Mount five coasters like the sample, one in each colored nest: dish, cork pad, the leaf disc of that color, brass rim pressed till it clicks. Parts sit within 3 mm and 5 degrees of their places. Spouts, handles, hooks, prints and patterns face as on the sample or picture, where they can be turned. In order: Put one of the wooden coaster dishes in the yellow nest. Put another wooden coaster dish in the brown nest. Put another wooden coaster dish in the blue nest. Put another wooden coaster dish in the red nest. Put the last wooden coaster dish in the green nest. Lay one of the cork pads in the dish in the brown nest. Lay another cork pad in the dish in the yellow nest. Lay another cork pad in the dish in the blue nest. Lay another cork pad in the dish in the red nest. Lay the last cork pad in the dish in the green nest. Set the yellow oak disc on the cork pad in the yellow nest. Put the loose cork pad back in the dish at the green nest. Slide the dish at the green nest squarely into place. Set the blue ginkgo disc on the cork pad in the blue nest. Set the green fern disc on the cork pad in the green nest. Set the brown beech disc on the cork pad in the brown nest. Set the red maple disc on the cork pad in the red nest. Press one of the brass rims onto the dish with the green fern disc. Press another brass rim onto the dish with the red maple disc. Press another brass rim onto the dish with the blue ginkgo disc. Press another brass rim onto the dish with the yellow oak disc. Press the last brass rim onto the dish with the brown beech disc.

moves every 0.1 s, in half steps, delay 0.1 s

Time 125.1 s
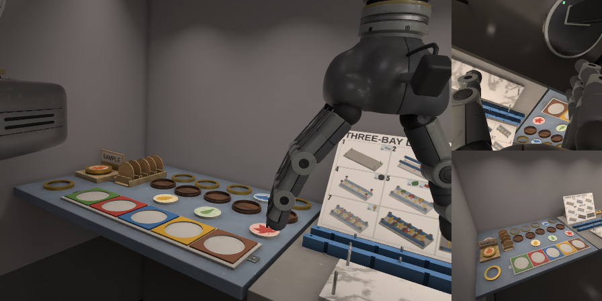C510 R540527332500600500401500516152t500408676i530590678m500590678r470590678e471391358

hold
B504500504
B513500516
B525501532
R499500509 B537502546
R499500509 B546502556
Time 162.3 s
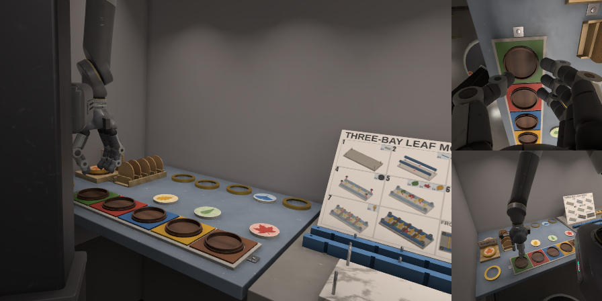C510 R408557492501600501562499578037t500470676i530526678m500531678r470527678e429399453

R542486603499494502500t500504500i500495500m500489500r500496500
R542498606500494500500t500504500i500496500m500495500r500495500
R542500606500494500500t500504500m500496500
R543500604500494500500t500501500m500501500r500499500e536550536
R545500605503494499500t500506498i500496499m500497499r500498499e531552536
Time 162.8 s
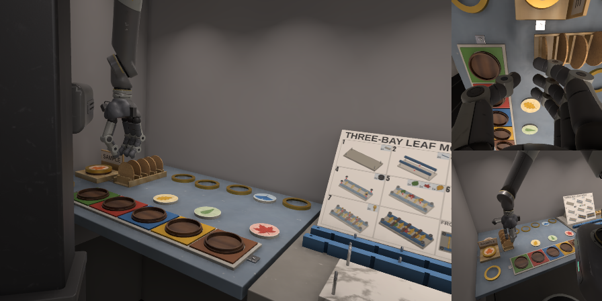C510 R420554520500600499557501582019t500479676i530518678m500520678r470518678e440410461

R545500605503494499500t500501500i500499500m500500501r500499500e521554536
R541500604501494498500t500504499i500498499m500498500r500498500e516560537
R541500604501494498500t500499501i500501500r500500501e511564541
R540502602502494501500t500501500i500499500r500499500
R536508587503494499500t500499501i500502500m500498500r500501500
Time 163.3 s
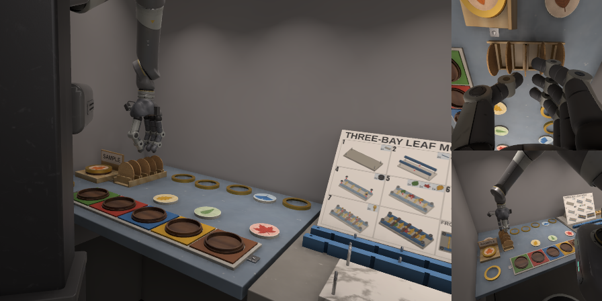C510 R432554549500600499552501585015t500481675i530516678m500519678r470517678e445428472

R527516567503496499500
R515522539503498499500i500501500
R506524516
R502516504
hold
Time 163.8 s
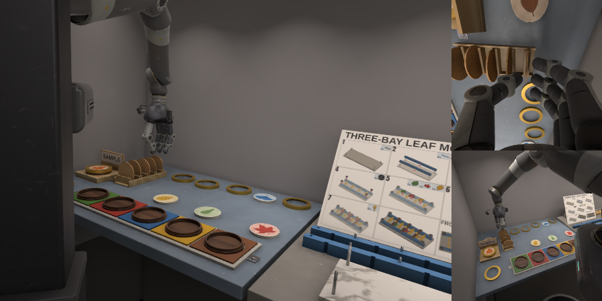C510 R438559561499600500550501587014t500480676i530517678m500517678r470518678e445438478

hold
hold
R497510501
R495520504
R495526504
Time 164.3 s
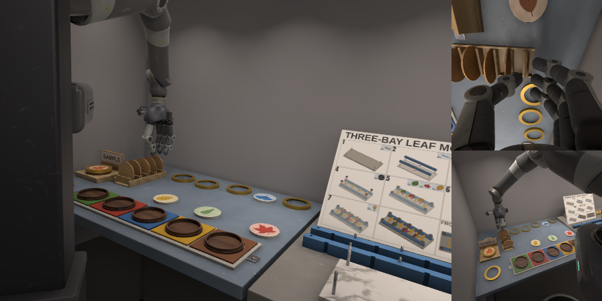C510 R437561562500600500550500586014t500480676i530517678m500517678r470518678e444439478

R499524502t500502500i500498500m500498500r500498500
R498518499t500503499i500499500m500499500r500499500
R498512499t500503500i500498500m500497500r500497500
R500506500t500504500i500496500m500496500r500496500
R500502500t500504500m500496500r500496500
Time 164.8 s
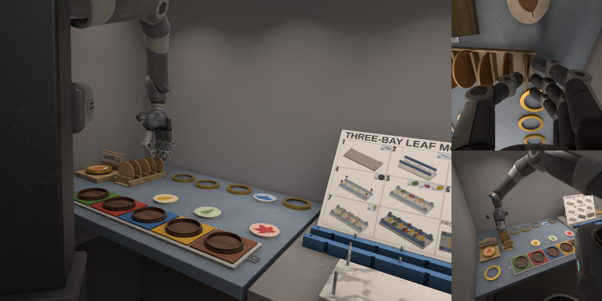C510 R437566562500600500550500586009t500483675i530516678m500515678r470516678e444442480

Rt500504500i500496500m500495500r500495500
Rt500504500i500496500m500495500r500495500
Rt500504500i500496500m500495500r500495500
Rt500499500i500496500m500501500r500495500
Rt500501500i500501501m500499500r500499500
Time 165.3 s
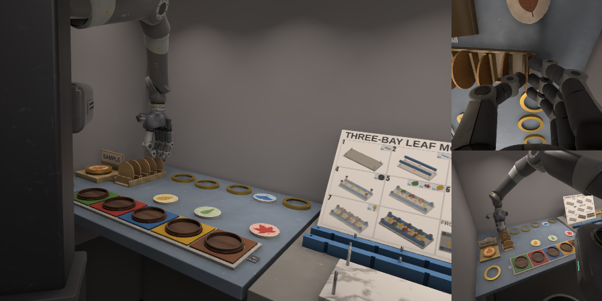C510 R437566562500600500550500587000t500487676i530510678m500510679r470510678e444442480

Rt500504498i500500499m500498499r500499499
Rt500508497i500499499m500496499r500498499
R500498500t500509496i500497498m500496498r500497498
R500484500t500507497
R500464500t500507497m500495498r500496498
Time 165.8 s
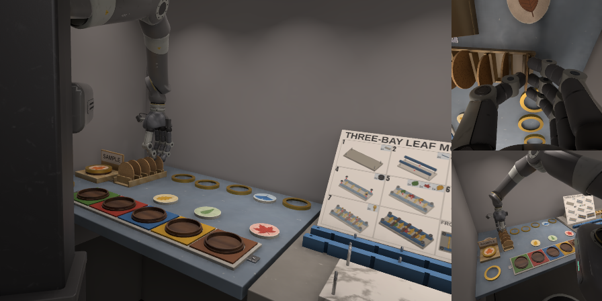C510 R437566562500600500550500587000t500488675i530509677m500510678r470510678e444441479

R501434498
R503416492500504500500
R512430475502514497500e507436464
R522458452506526494500
R537482426510540492500
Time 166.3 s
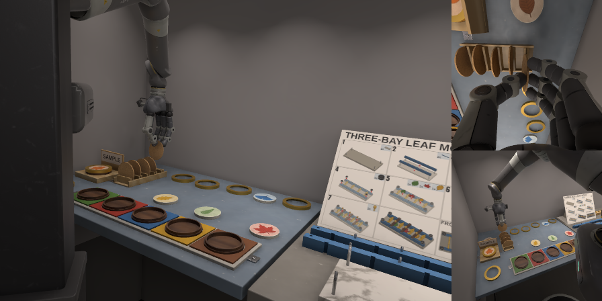C510 R439549558502600502556497582000t500488675i530509677m500510678r470509678e445426471

R546498406512550489500
R550504396513554485500
R550506396511556483500
R550506396508558484500e451448469
R549506398505558482500e446462480
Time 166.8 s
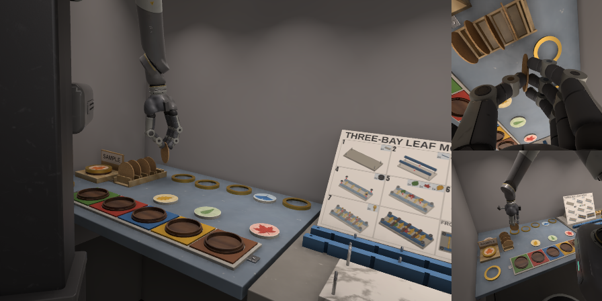C510 R452549532517598510587480545000t500488675i530509677m500510678r470509678e436406459

R552506398503558481500e439472490
R549506398502558479500e439484498
R551506399500558478500e446494505
R553508400498558477500e456504511
R553508400494558477500
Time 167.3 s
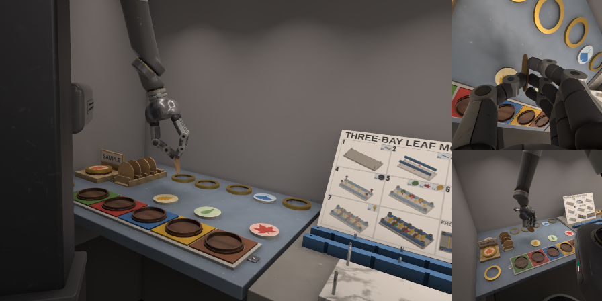C510 R466550503537593498593463492000t500488675i530509677m500510678r470509678e422401457

R551508402492558480500
R551506402489558481500
R554506401489558481500
R556508403488558482500e520532528
R556508403484556484500e536536529
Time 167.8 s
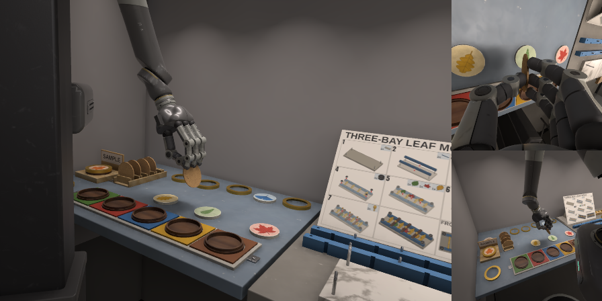C510 R481552474544584468567446450000t500488675i530509677m500510678r470509678e422407463

R557508401483556486500e543540529
R557508401482558488500e554546527
R556508403481558489500e566550523
R557508401481556492500e575552517
R558510404480554494500e581556511
